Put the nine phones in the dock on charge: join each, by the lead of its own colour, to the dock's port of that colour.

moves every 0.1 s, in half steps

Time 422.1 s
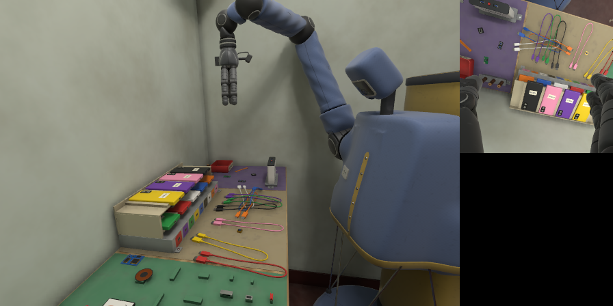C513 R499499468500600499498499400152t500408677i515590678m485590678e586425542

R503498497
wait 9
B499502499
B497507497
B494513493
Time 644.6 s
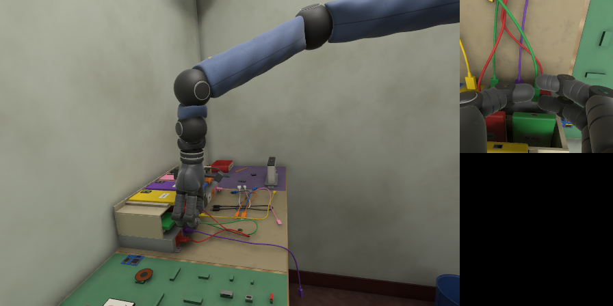C513 R469581393491600502480500402002t500486659i515508661m485513660e565450437

hold
R501498498501500503500
hold
hold
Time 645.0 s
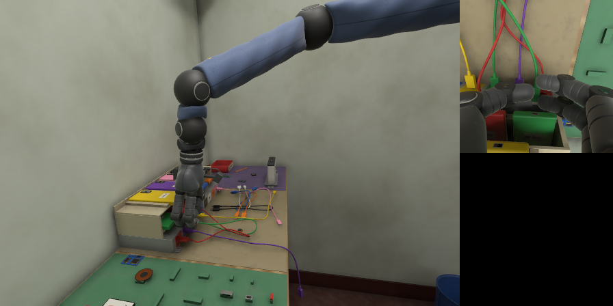C513 R469581393490599502480500402002t500486659i515508661m485513660e565450437

R489498500502500501500
R476500501504500502500
R476500501
R483498499
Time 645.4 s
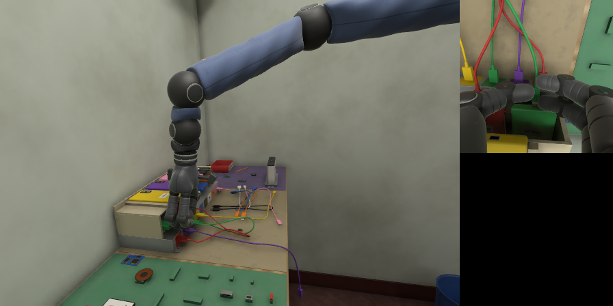C513 R464582394489599504480501402002t500486659i515508661m485513660e563451433

R488496502
R492496499
hold
hold
R498496499
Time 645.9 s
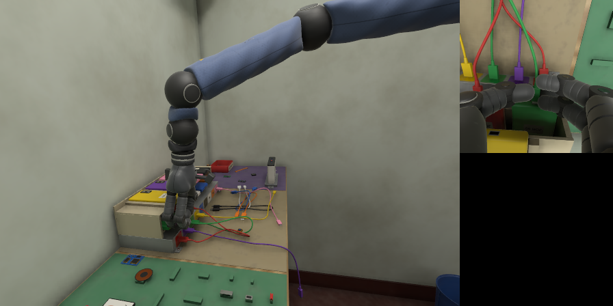C513 R463582394489599504480501402002t500486659i515508661m485513660e563451432

hold
R503496497
R509496495
R510496496
R506494496
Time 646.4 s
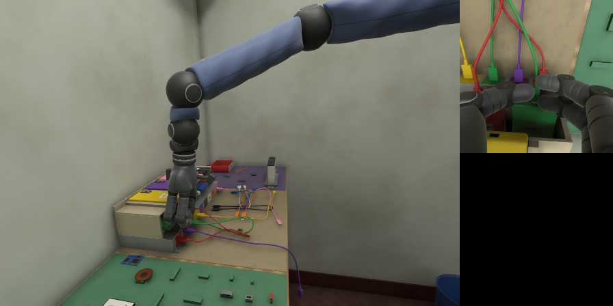C513 R464582394489599504480501402002t500486659i515508661m485513660e563451433

R500496496
R497496497
R494498500
R491496501
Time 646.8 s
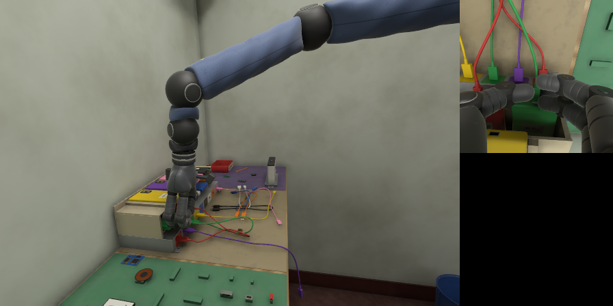C513 R463582394489599504480501402002t500486659i515508661m485513660e563451432

R494496498
hold
R496496498
hold
hold
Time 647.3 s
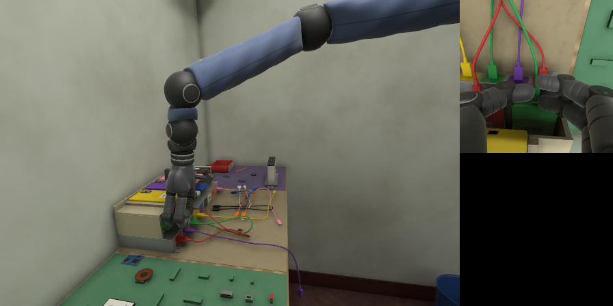C513 R463582394489599504480501402002t500486659i515508661m485513660e562451432

R496496498501500503500
R494496500502500505500
R491496501501500509500
R489496500501500509500
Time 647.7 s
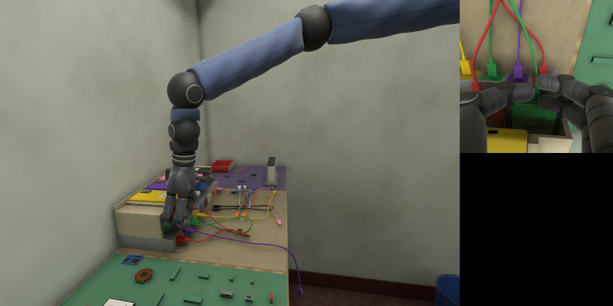C513 R462582394485599504480501402002t500486659i515508661m485513660e563452433

R489496500501500509500
R488494502501502507500
hold
hold
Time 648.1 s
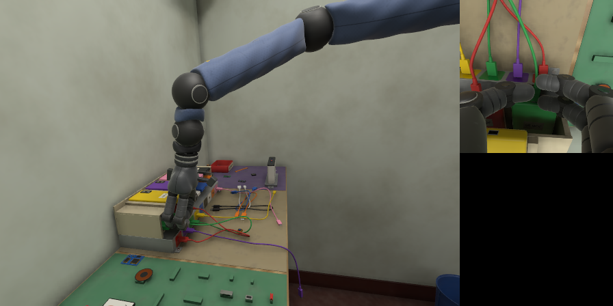C513 R462582394482598505480501402002t500486659i515508661m485513661e564452435

R494494500
R501494498t500519487m500483490
Rt500513491i500489492m500488493
R501496498500500500500t500502497i500501496m500499497
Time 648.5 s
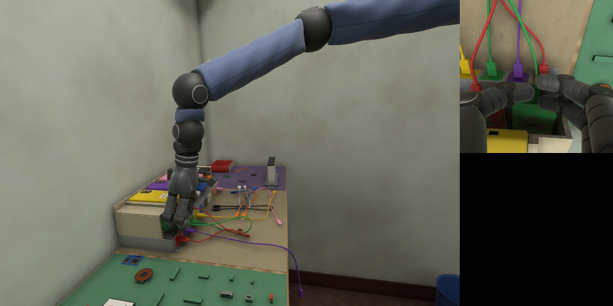C513 R462582394482598505479501402002t500486659i515509661m485513661e565452436

Rt500494499i500510498m500506499
Rt500493500i500512499m500507499
Rt500492502m500507501
Rt500497501i500504501m500503501
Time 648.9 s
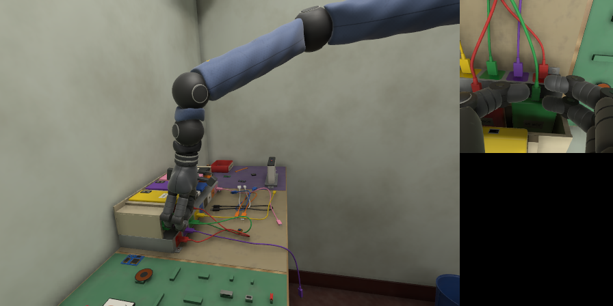C513 R462582394482598505479501402018t500479659i515520660m485519660e565451436

hold
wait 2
R503500497503494499500t500499500i500501500m500501500
R505506498503490499500
R505508498503488499500
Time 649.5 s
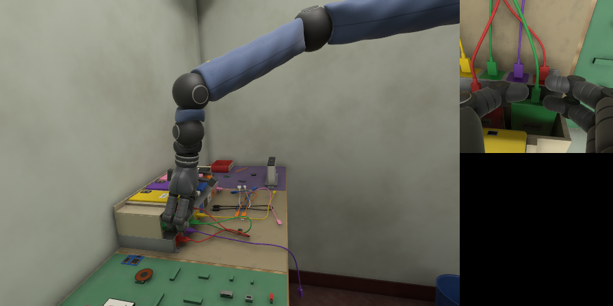C513 R462583394482598505483502401020t500478658i515520660m485520660e565451435

R504506500502488496500e492502488
R503502499
hold
hold
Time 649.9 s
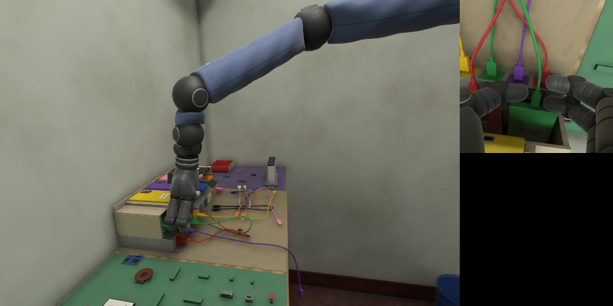C513 R463584394484599505489503401020t500478658i515521660m485521660e564451434

R501498498502500501500t500505500i500495500m500495500
hold
Rt500505500i500495500m500495500
Rt500503500i500495500m500495500
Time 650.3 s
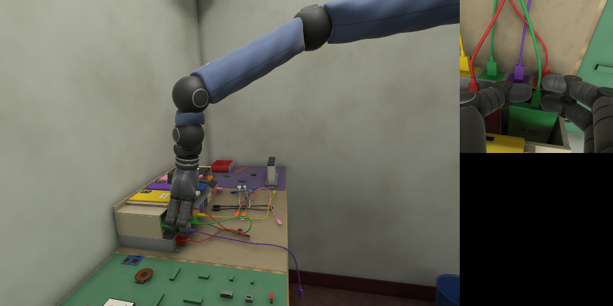C513 R463584394483598506489504401010t500483658i515516660m485516660e564451434

Rt500503500i500495500m500495500
Rt500499500i500495500m500499500
Rt500498500i500495500
Ri500495500
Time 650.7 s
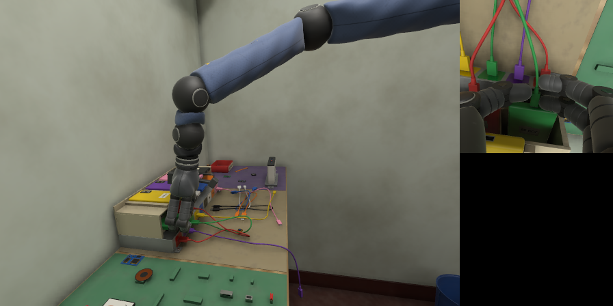C513 R463584394483598506489504401008t500482659i515511661m485515661e564451434

Ri500494500
Ri500494499
Ri500494499
Rt500508496i500494496m500494497
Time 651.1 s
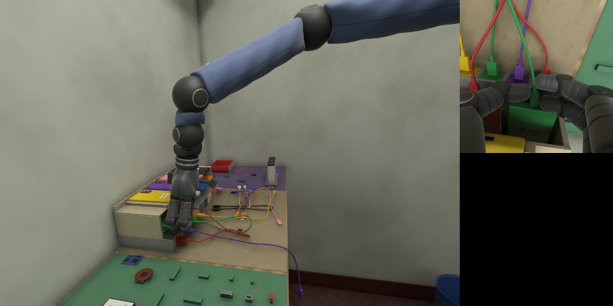C513 R463584394483598506489504401007t500481659i515506661m485514660e564451434

Rt500515492i500490493m500489494
Rt500516491i500489492m500488494
hold
R502496496t500514492m500488494
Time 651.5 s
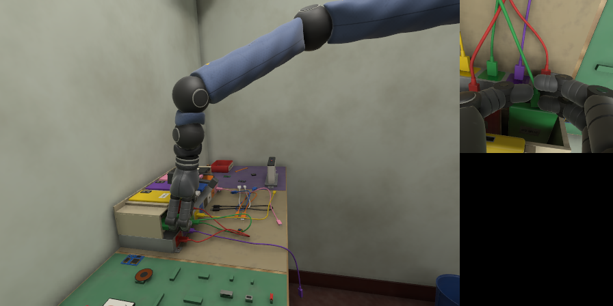C513 R463584394483598506489504401002t500484658i515505659m485513660e564451434

R499496497
R494496498t500515491i500489493m500487493
R492496499t500516491i500488493m500486493
R487496501t500518490i500486492m500485492
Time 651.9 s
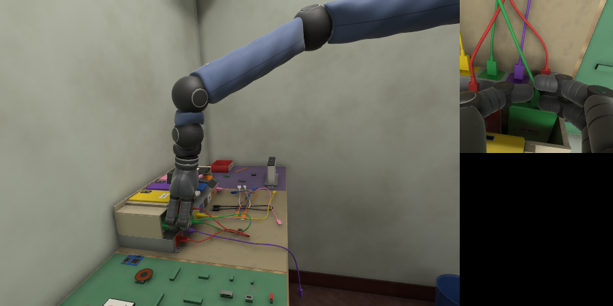C513 R462584394483598506489504401002t500485658i515506659m485513660e564451434

R487496501t500518489i500485491m500484491
Rt500518489
R488494502
hold
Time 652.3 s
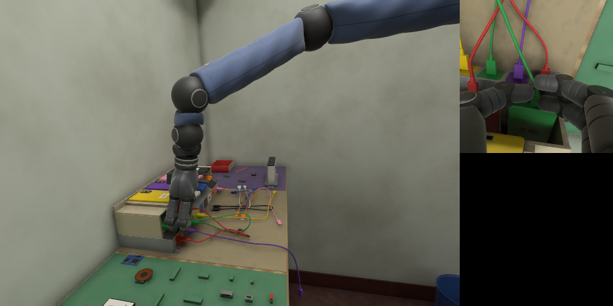C513 R462584394483598506489504401001t500485658i515506660m485512660e563451433

hold
R496494500
R500494500
R500494500t500512492i500492494m500490494
Rt500502498i500504498m500499498
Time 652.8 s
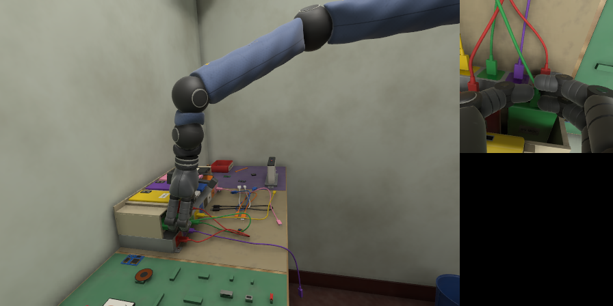C513 R462584394483598506489504401001t500485658i515506660m485512660e564451434

Rt500495501i500513500m500506500
Rt500493501i500513500m500507500
R501496498t500493502i500511501m500506501
Rt500497501i500504501
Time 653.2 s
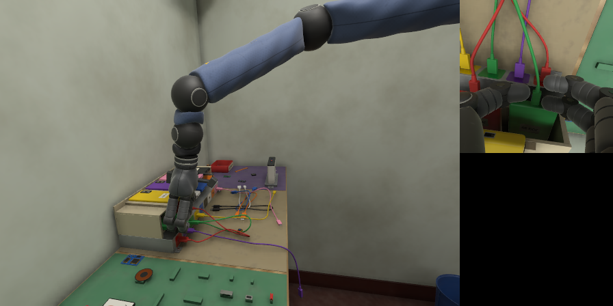C513 R462583394483598506489504401018t500479659i515520660m485519660e564451434

Rm500501500
Ri500499500
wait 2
R515482495
R531466493
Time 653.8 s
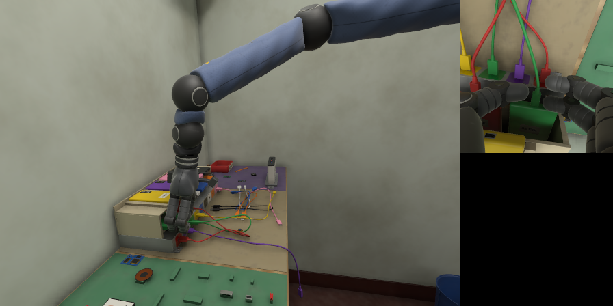C513 R463582394483598506489504401019t500478659i515520660m485520660e565450435

R554456501500506500500e525468539
R572458515500516500500e535470551
R577474543499528497500e544488561
R576492568499540497500e549506566
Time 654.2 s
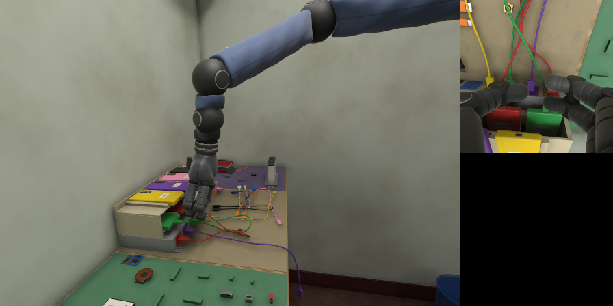C513 R478575399484598507477504403019t500478659i515520660m485520660e573443447

R570502581499546497500e551512565
R569504585499548497500e551512560
R569504585499550497500e558512563
R568502582498548499500e558512559
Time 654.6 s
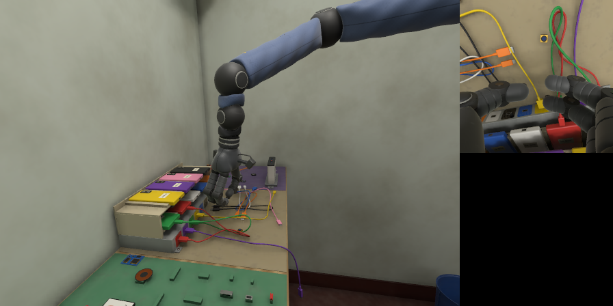C513 R493576417488599511443502418019t500478659i515520660m485520660e586445462

R568502582499548497500e556514553
R566500586501548498500e558514552
R567504584500546500500e563512552
R569506585500548500500e565516551
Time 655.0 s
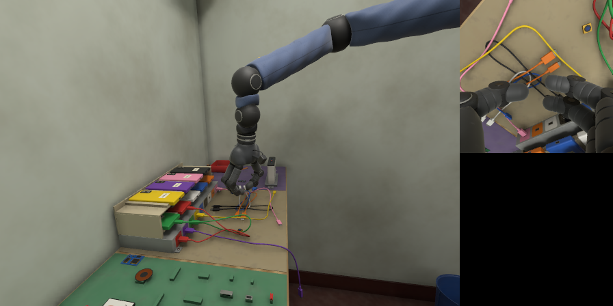C513 R509577437492599514417501444019t500478659i515520660m485520660e600447474

R567504584498548499500e564514544
R569504585498548499500e564512544
R569504585500548500500
R566500586500548500500
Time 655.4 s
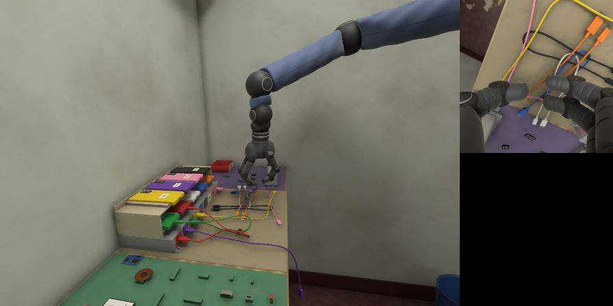C513 R524578456497599514402500478019t500478659i515520660m485520660e616449485

R570508583501548498500e565514536
R562506580500544500500e562510532
R550512562500536500500e546514524
R536516543500526500500
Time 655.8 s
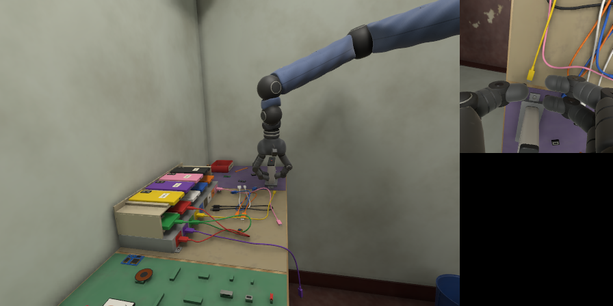C513 R538581473502599514401500511019t500478659i515520660m485520660e630451491

R518512520500512500500
hold
hold
hold
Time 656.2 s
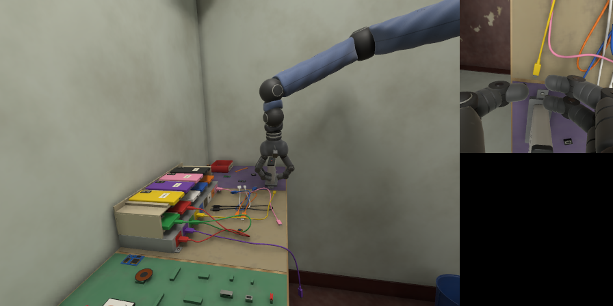C513 R541583476502599513401500517019t500478659i515520660m485520660e633452492

R499514491498506499500
R498534488496512498500t500503498i500498499m500498499
R497544486494514498500t500502499i500498500m500498500
R495546485492516499500t500503498i500498499m500498499
